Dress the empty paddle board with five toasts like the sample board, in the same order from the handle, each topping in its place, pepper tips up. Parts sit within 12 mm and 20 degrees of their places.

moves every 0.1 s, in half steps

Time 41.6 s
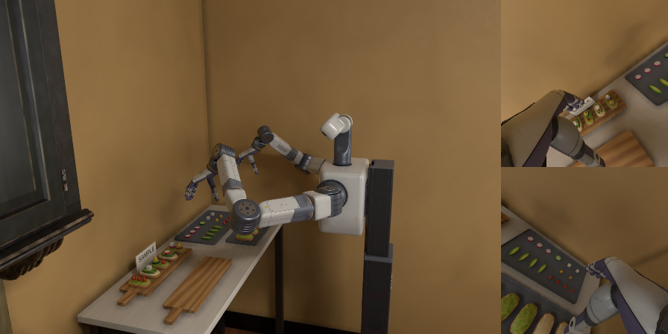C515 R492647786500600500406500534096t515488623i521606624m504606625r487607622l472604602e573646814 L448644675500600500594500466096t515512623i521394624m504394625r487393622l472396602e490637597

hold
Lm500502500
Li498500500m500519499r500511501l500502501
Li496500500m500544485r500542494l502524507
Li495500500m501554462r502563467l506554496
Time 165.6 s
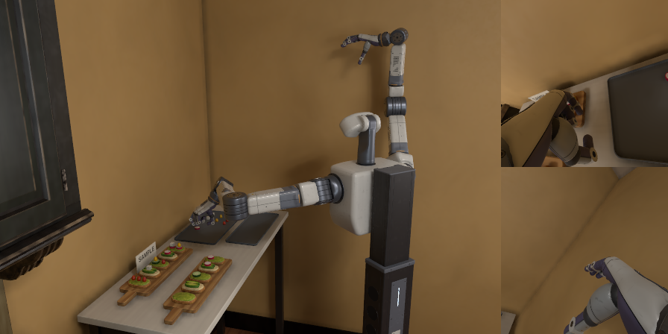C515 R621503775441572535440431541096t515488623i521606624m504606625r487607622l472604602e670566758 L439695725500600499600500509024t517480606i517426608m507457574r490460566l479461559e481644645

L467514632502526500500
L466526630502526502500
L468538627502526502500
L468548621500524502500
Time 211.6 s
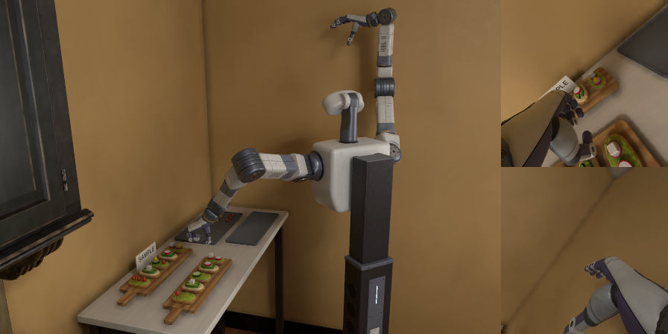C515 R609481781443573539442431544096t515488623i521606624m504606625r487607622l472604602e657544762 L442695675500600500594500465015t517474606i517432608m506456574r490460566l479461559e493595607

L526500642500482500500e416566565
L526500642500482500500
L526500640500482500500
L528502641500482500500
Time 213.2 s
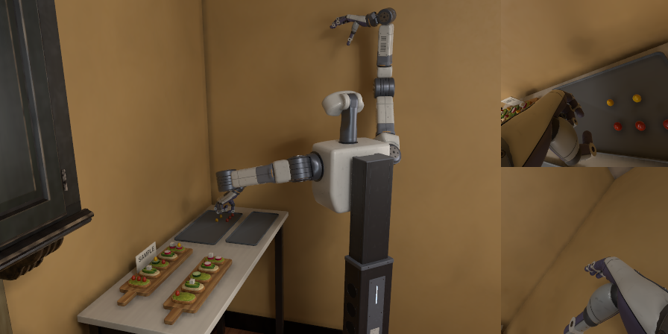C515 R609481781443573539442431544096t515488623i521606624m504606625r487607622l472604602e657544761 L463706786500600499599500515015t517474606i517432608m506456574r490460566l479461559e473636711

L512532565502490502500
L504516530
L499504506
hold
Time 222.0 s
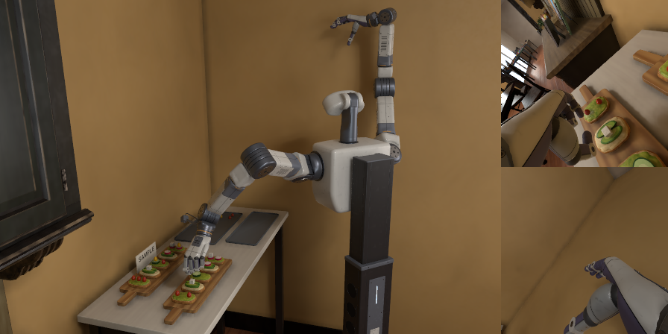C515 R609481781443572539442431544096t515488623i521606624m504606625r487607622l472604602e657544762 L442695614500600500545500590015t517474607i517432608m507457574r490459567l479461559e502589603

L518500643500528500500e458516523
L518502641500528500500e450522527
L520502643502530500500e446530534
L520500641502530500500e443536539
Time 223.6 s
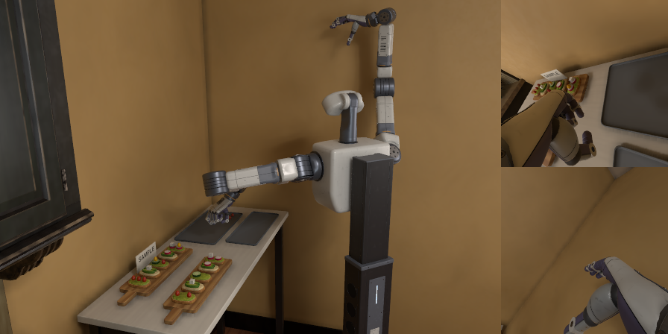C515 R609481781443573539442431544096t515488623i521606624m504606625r487607622l472604602e657544761 L458695728500600499595500531015t517474607i517432608m507457574r490459567l479461559e462625659

L520500641502530500500
L520500641500528502500
L520502641500528502500
L520506643502530500500
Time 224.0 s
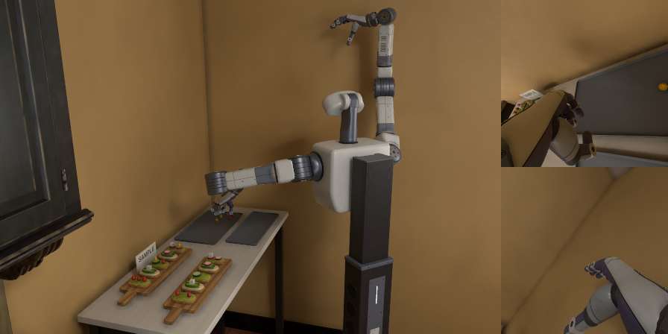C515 R609481781443573539442431544096t515488623i521606624m504606625r487607622l472604602e657544761 L462695757500600499599500511015t517474607i517432608m507457574r490459567l479461559e463631682

L519516639502530500500e527518607
L519528637502528500500e535518605
L518542631502528502500e542522602
L517554627502528502500e549528596
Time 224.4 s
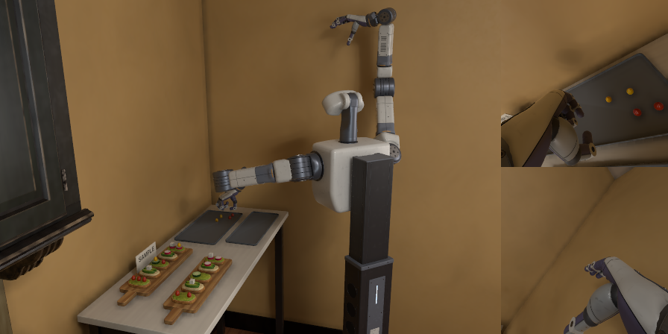C515 R609481781443572539442431544096t515488623i521606624m504606625r487607622l472604602e657544762 L466700784500600500600500491015t517474607i517432608m507457574r490459567l479461559e469635703

L516556613500526502500e551526585
L514548593500522500500
L507532562502514500500
L502516528
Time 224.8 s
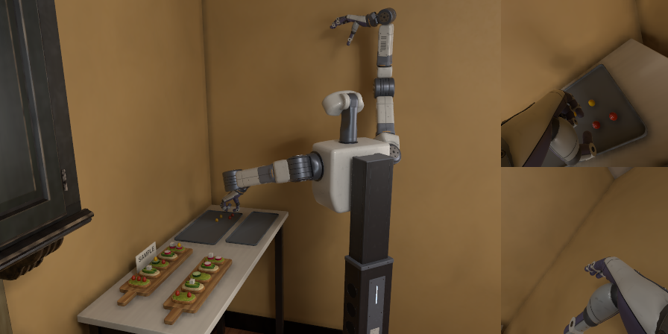C515 R609481781443573539442431544096t515488623i521606624m504606625r487607622l472604602e657544761 L469709804500600499597499476015t517474607i517432608m507457574r490459567l479461559e479639718

L499506504502502502500
hold
hold
hold
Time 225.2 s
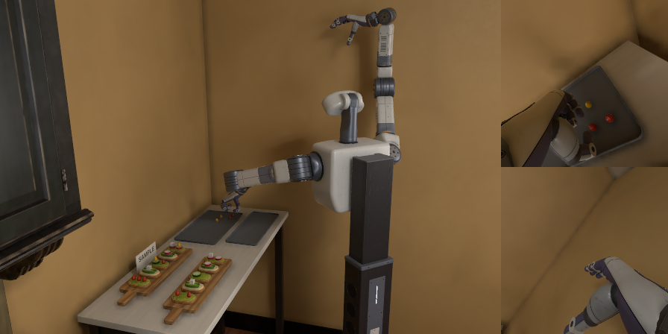C515 R609481781443572539442431544096t515488623i521606624m504606625r487607622l472604602e657544761 L469710804500600500597500475015t517474607i517432608m507457574r490459567l479461559e479640719

hold
L496518499
L493534497
L493540497500500498500
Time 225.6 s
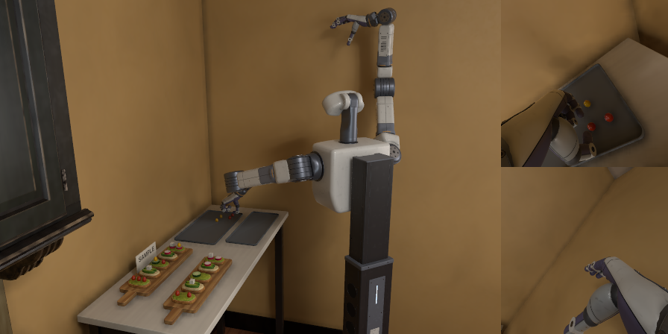C515 R609481781443572539442431544096t515488623i521606624m504606625r487607622l472604602e657544761 L469713804500600500597500475015t517474607i517432608m507457574r490459567l479461559e480641719

L496538499
L498532500
L500522500t500495500i500505500
L500512500
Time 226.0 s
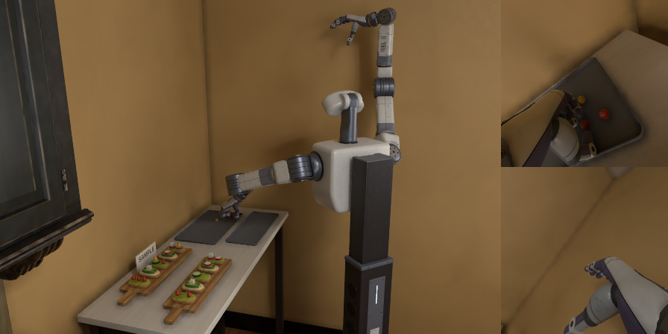C515 R609481781443573539442431544096t515488623i521606624m504606625r487607622l472604602e657544761 L468719804500600500597499475015t517474607i517432608m507457574r490459567l479461559e482644719

Li500505500
Lt500498500i500505500
Li500505500
Lt500498499i500505500
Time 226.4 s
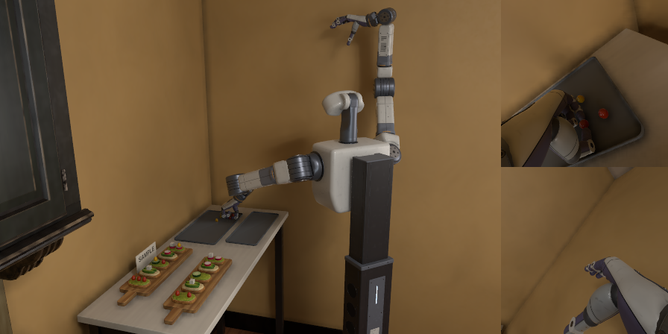C515 R609481781443572539442431544096t515488623i521606624m504606625r487607622l472604602e657544761 L468720804500600500597500475006t517469607i518440608m507457574r490459567l479461559e482645719

Lt500501499i500501500
Lt501498498i501502498m500500499r500500498l500500499
Lt501497498i501503498m500500497r500500497l500500497
Lt501496499r500500497
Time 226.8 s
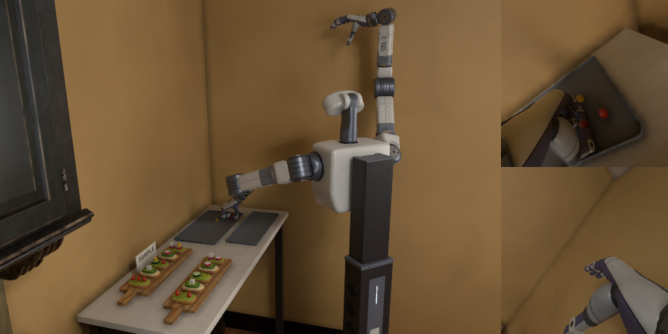C515 R609481781443572539442431544096t515488623i521606624m504606625r487607622l472604602e657544761 L468720804500600500597500475004t518468606i519441607m507457573r490459565l479461558e482645719

L500498500i500504499m500500497r500500497l501500497
L500492500m500500497r500500497
L500482500m500500497r500500497l501499498
L498470500t500498499m500500497r500500497l500499498
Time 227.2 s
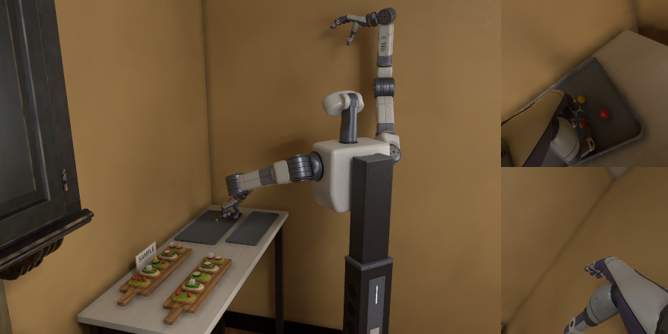C515 R609481781443572539442431544096t515488623i521606624m504606625r487607622l472604602e657544761 L468719804500600500597500475003t518467606i518441608m507457569r490460561l479460555e481644719

L498456498500498500500
L499430494500494500500m500500497r500499498l500499498e480462492
L499408484500488500500
L491406447500480500500
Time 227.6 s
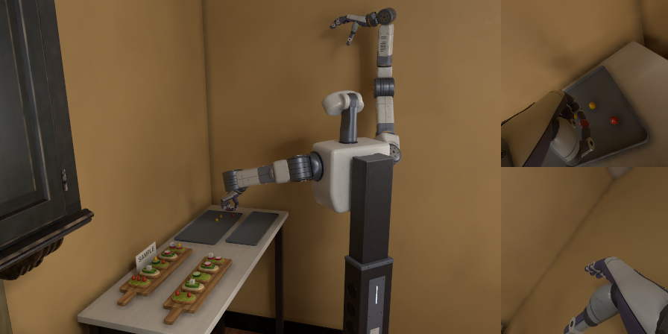C515 R609481781443572539442431544096t515488623i521606624m504606625r487607622l472604602e657544761 L468706803500600500598500479003t518467606i518441608m507456565r490459559l479459553e478638717

L484424407500474500500m500499499r500499499
L478456376500472500500
L476484360498472498500e451482396
L476500356498472498500e459484392
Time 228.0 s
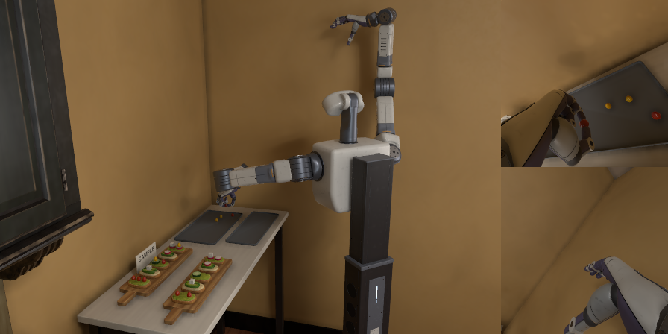C515 R609481781443572539442431544096t515488623i521606624m504606625r487607622l472604602e657544761 L464695781500600501600500497004t518467606i518441608m507456564r490458558l479459552e468633700

L476502356498470498500e467484391
L475504354498470500500e474484387
L475502354498470500500
L477502354500472498500
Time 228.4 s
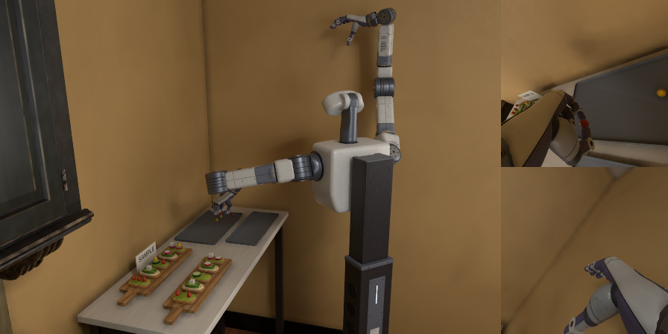C515 R609481781443572539442431544096t515488623i521606624m504606625r487607622l472604602e657544762 L459695752500600500598500517004t518467606i518441608m507456564r490458558l479459552e462629678

L476502356500472498500
L476502356498472500500
L476502358498470500500
L478500357498470498500
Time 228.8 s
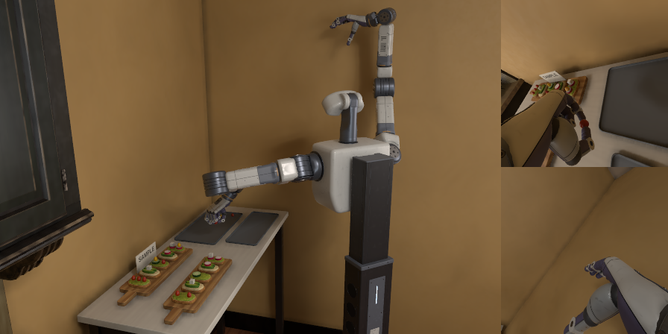C515 R609481781443572539442431544096t515488623i521606624m504606625r487607622l472604602e657544762 L454695723500600501593500537004t518467606i518441608m507456564r490458558l479459552e463623654

L478500357500472498500
L476500356500472500500t499498499i501505497
L476500356498472500500
L476500358498472500500e550444408
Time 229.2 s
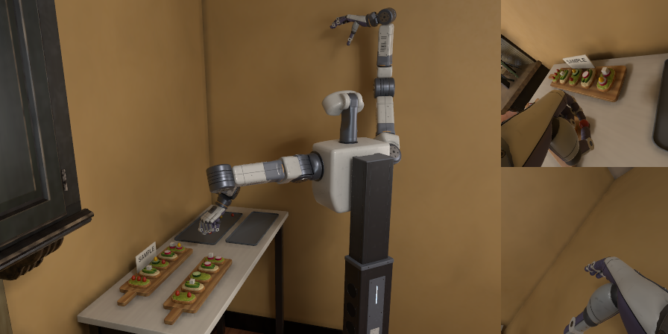C515 R609481781443572539442431544096t515488623i521606624m504606625r487607622l472604602e657544762 L450695698500600501585500552004t518467606i518441608m507456564r490458558l479459552e469611634

L476500356500470500500e557450414
L476500358500470500500
L478500357500472498500
L476500358498472498500
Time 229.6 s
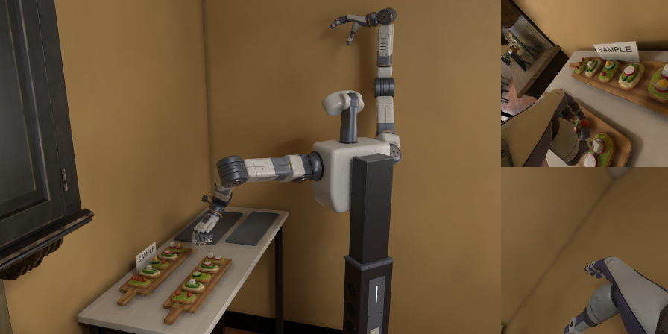C515 R609481781443572539442431544096t515488623i521606624m504606625r487607622l472604602e657544762 L445696669500600501573500568004t517467606i518441607m507456564r490458558l479459552e481601617

L476500356498472500500
L476500358500472500500e556466457
L476500356500472500500e553472462
L476502358500470500500e543482470
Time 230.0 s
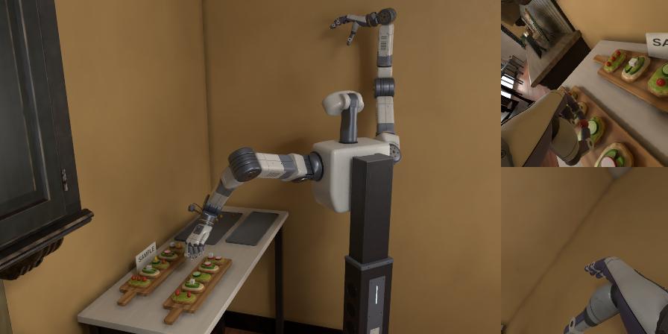C515 R609481781443573539442431544096t515488623i521606624m504606625r487607622l472604602e657544761 L440696640501600500558499581004t517467606i518441607m507456564r490458558l479459552e493593608

L476506358498472500500e532486479
L477518362498472500500e519498486
L478530370500474500500
L481534392500476500500
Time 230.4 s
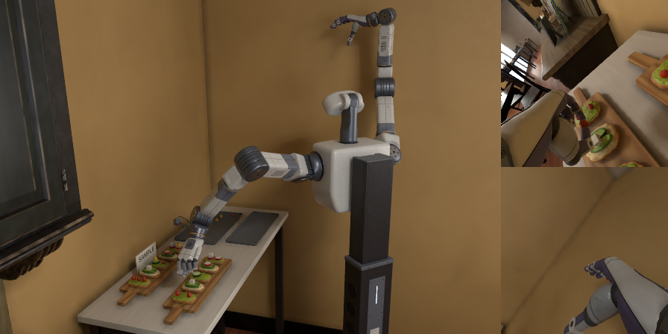C515 R609481781443572539442431544096t515488623i521606624m504606625r487607622l472604602e657544761 L435699609501600501539499592004t517467606i518441607m507456564r490458558l479459552e497592605

L486534417498482500500
L492522453498490500500
hold
hold
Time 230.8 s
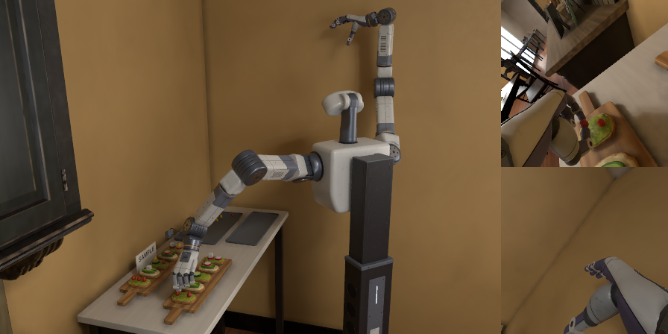C515 R608481781443573539442431544096t515488623i521606624m504606625r487607622l472604602e657544761 L433704597501600500531500595004t517467606i518441607m507456564r490458558l479459552e495595605

hold
hold
L502514500
L502526500500498502500
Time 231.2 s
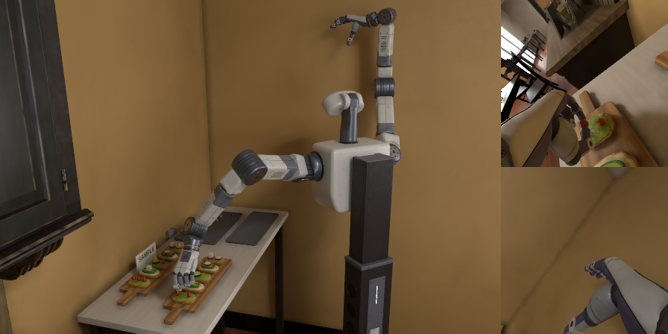C515 R609481781443572539442431544096t515488623i521606624m504606625r487607622l472604602e657544761 L433704597500600500531500595004t517467606i518441607m507456564r490458558l479459552e495595606

L502532500
L500530500
L500524500
L500518500t501499499i501503498
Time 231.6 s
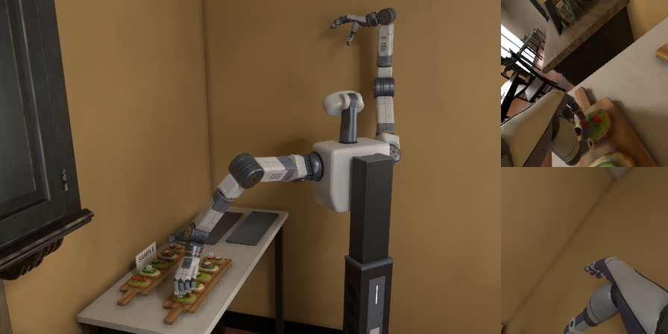C515 R609481781443573539442431544096t515488623i521606624m504606625r487607622l472604602e657544761 L433710597500600500530500595004t517467606i518441607m507456564r490458558l479459552e492599607

L500510500t500499500i500501500
Lt500501500i500499500
Lt500504501i500497500
Lt500506501i500495499
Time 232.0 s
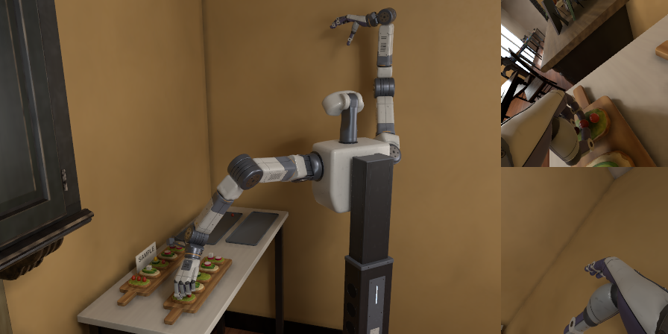C515 R609481781443572539442431544096t515488623i521606624m504606625r487607622l472604602e657544761 L433712597500600500530500595006t517469607i518439608m507456564r490458558l479459552e492599607

Lt500506501i499494499m500501504r500500502l500501503
Lt500501499i499496500m500501507r500500504l500501504
Lm500501507r500501504l500501502
L500498500m499500505r499500503l500500502
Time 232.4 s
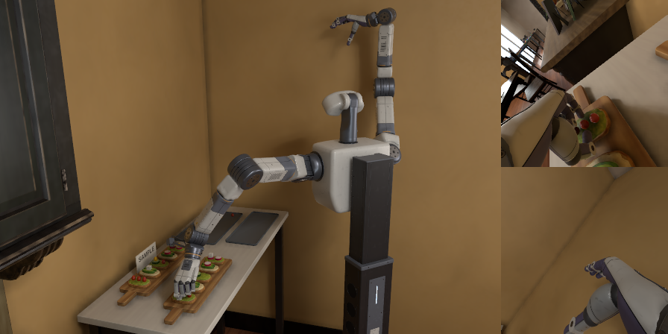C515 R609481781443572539442431544096t515488623i521606624m504606625r487607622l472604602e657544761 L433712597500600500530500595013t517473607i517434607m507457569r490458561l479460555e492599607

L500492500m499500503l500500502
L500484500r500500502
L502470500m500500501r500500502l500500502
L501458504500502500500t500502500i500498500
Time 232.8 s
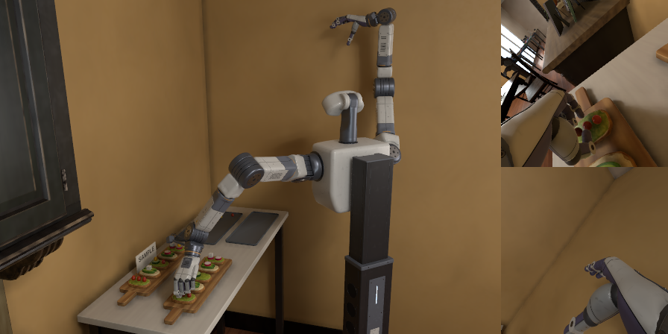C515 R609481781443573539442431544096t515488623i521606624m504606625r487607622l472604602e657544761 L433708597500600500530500595012t517472606i517434607m506457573r490459564l478460558e493597607

L505440522500508500500r500501501e532468485
L508430545500514500500r500501501e534462487
L514444585500522500500l501501501e525468493
L521468616500530500500
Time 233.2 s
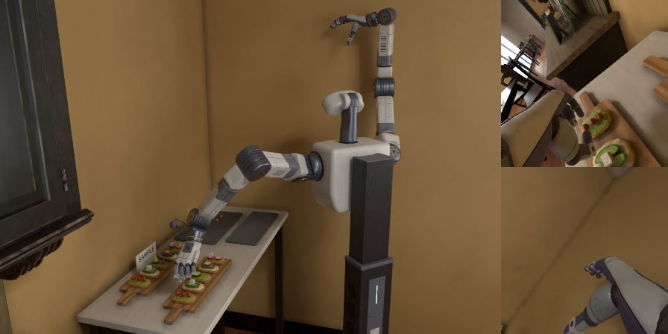C515 R609481781443572539442431544096t515488623i521606624m504606625r487607622l472604602e657544762 L435696606500600500539500592014t517474606i517432607m506457574r490459565l478460559e499591604

L523490636500534500500r500500501
L521498639500536500500
L521502639500536500500
L523502638502534500500
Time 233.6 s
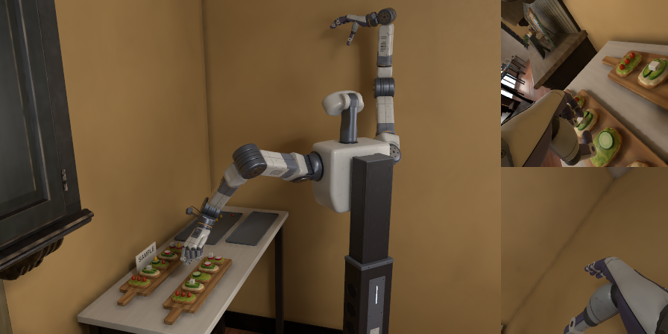C515 R609481781443573539442431544096t515488623i521606624m504606625r487607622l472604602e657544761 L439695633499600499560501580015t517474606i517432607m506457574r490460566l479461559e495591608

L523502638502534500500
L523500638500534500500e451536531
L524500640500536498500
L523502638500536500500
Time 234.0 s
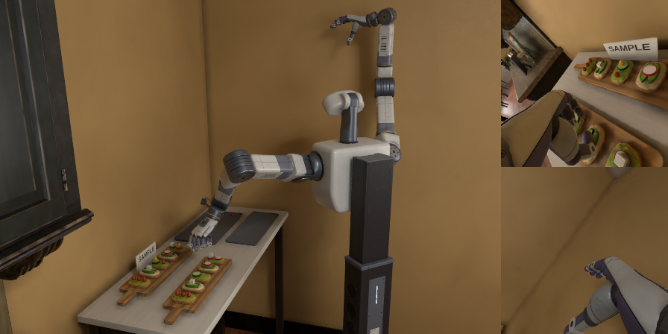C515 R609481781443572539442431544096t515488623i521606624m504606625r487607622l472604602e657544762 L444695661499600500577501564015t517474606i517432607m506457574r490460566l479461559e485597614

L523502638500534500500
L523502638500534500500
L523500638502534500500
L523500638502536500500
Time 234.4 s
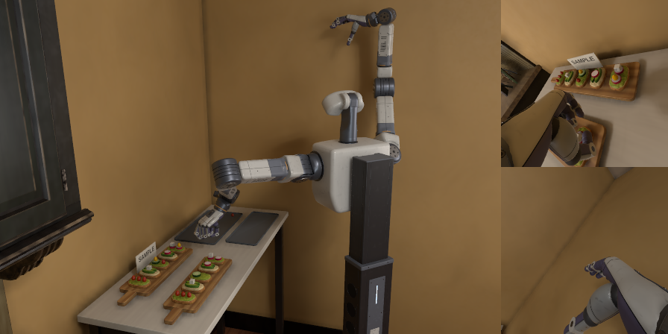C515 R609481781443573539442431544096t515488623i521606624m504606625r487607622l472604602e657544762 L449695689499600500590501543015t517474606i517432607m506457574r490460566l479461559e473607627

L523500638500534500500
L523502636500534500500
L523502638500534500500
L523500638500534500500
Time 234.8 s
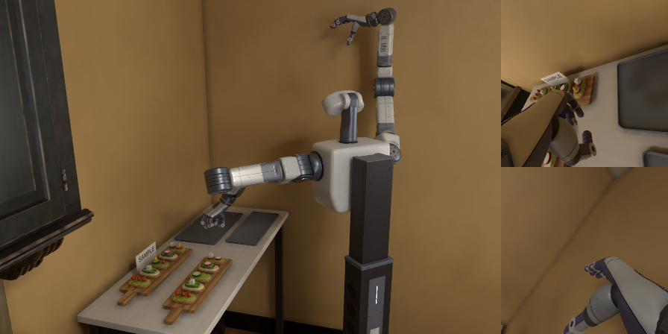C515 R609481781443573539442431544096t515488623i521606624m504606625r487607622l472604602e657544762 L454695716499600499598501521015t517474606i517432607m506457574r490460566l479461559e465619645

L523500638502534500500
L523500636502536500500e486538599
L523500636500534500500e491530602
L523498638500534500500
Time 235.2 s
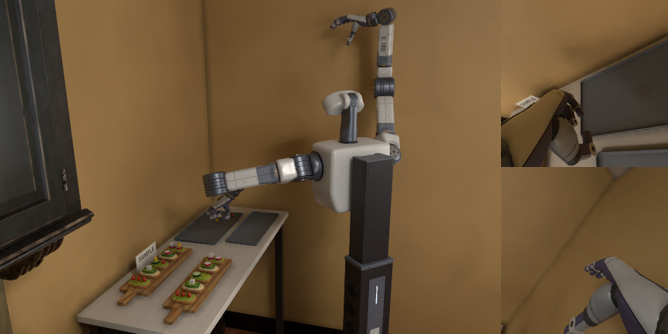C515 R609481781443572539442431544096t515488623i521606624m504606625r487607622l472604602e657544762 L458695744500600500600500497015t517474606i517432607m506457574r490460566l479461559e462627665

L525500638500534500500
L523502638502536500500
L523504638502536500500e517520601
L523510636502534500500e524518601
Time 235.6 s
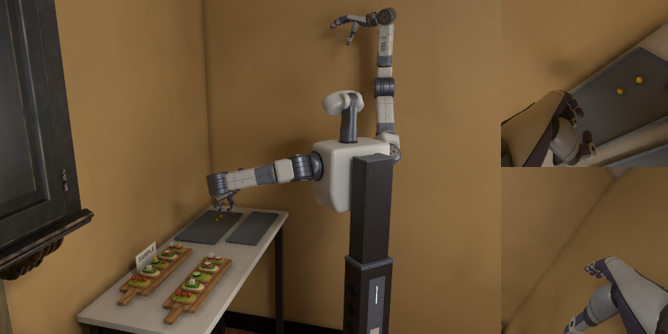C515 R609481781443573539442431544096t515488623i521606624m504606625r487607622l472604602e657544762 L463696772500600499596500472015t517474606i517432607m506457574r490460566l479461559e464633686

L522524632502534502500e529518598
L522538630502534502500e537522596
L521548626500534502500
L519554619500532500500
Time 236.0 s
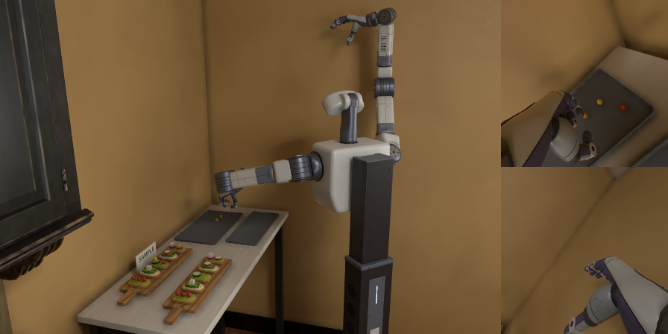C515 R609481781443573539442431544096t515488623i521606624m504606625r487607622l472604602e657544761 L468702798500600499587500451015t517474606i517432607m506457574r490460566l479461559e471637706

L517552601502528500500
L512542577502522500500
L507524542502512502500
L501510514
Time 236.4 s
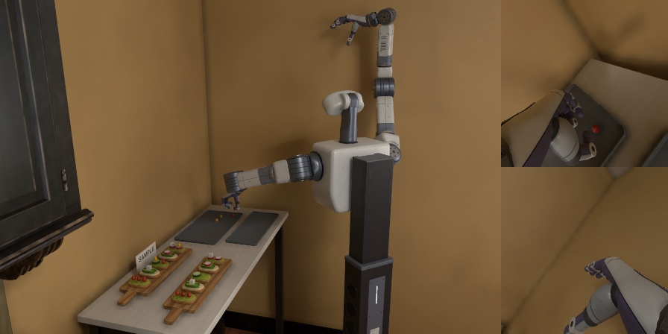C515 R609481781443573539442431544096t515488623i521606624m504606625r487607622l472604602e657544761 L471710815500600499578500438015t517474606i517432607m506457574r490460566l479461559e480641719

hold
hold
L500502498
hold
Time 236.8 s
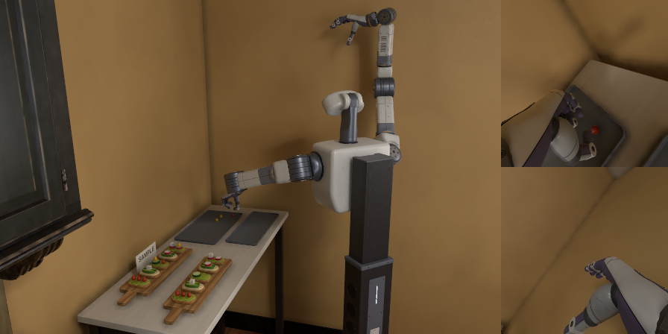C515 R609481781443572539442431544096t515488623i521606624m504606625r487607622l472604602e657544761 L471710815499600500578501438015t517474606i517432607m506457574r490460566l479461559e480641719

hold
L500502500
hold
hold
